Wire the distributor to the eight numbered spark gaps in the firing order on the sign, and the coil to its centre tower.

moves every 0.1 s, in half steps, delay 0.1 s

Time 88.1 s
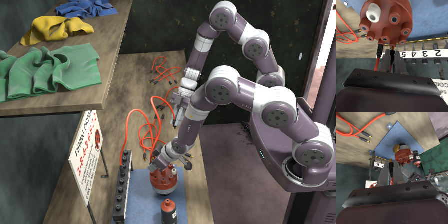C536 R492702498464581453579500439014e542592516 L468720454446579528453500411014e530612428

L502522496
L501526498
L501524498497498496500
L499528497
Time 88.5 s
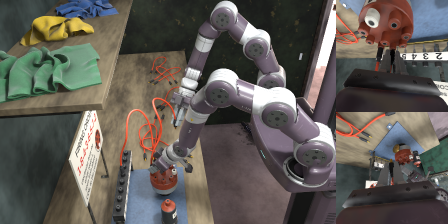C536 R493702498464581453579500439014e542593516 L468722454445578529453500412014e528614428

L499532497
L499536497498500495500
L498534499496500494500
L498534499
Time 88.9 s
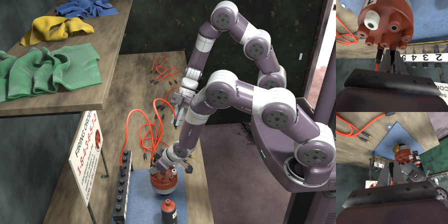C536 R493702498464581453579500439014e542593516 L468724454444578529454500411014e528616428

hold
L499532497
L501516498498500495500
L502500496499500497500
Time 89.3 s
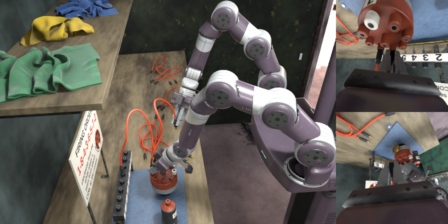C536 R493702498464581453579500439014e542593516 L468724454445578529454500411014e528616428

L502496496
hold
hold
hold
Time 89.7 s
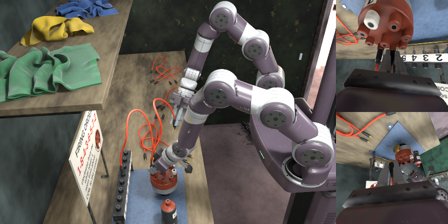C536 R492702498464581453579500439014e542593516 L468724454446579529454500411014e528615428

hold
L502496496500500500510
hold
hold
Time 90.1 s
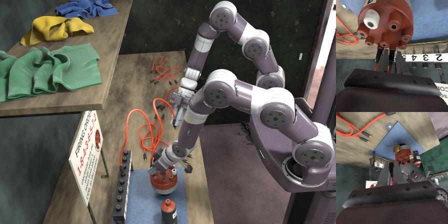C536 R492702498464581453579500439014e542592516 L468723454446579529454500411024e528615428

hold
L504498500
L513486495
L523472489
L530462484
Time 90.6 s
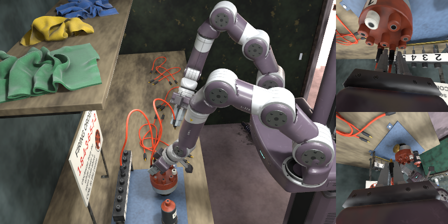C536 R492702498465581453579500439014e542592516 L469722453446579529454500411024e529613428

R502496496 L537460480
R487492489 L542456478
R469488478498498499500 L546452474
R447482463498496499500 L555446465
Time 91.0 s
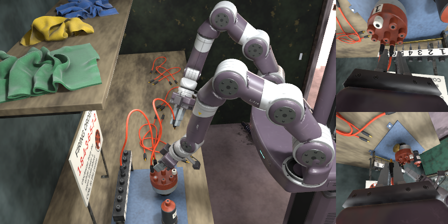C536 R491701497464581453579500439014e542592516 L476714450445579529454500411024e535605425

R429476454499494502500 L563444453498502499500
R419472447499496502500 L560452442499506497500
R416472445 L552466434500508496500
R413474441499502502500 L543478432498506495500
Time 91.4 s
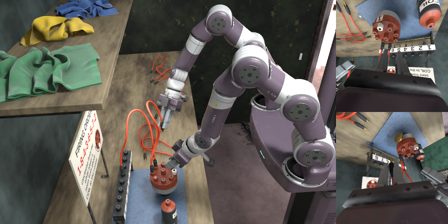C536 R477698488467581452582499442014e537594510 L488703441446579529452500412024e546593418

R412478439 L536486435498506495500
R412484434501504503500 L533490438496506494500
R416494432500506504500 L531494437495506493500
R427510431 L528496438495506493500
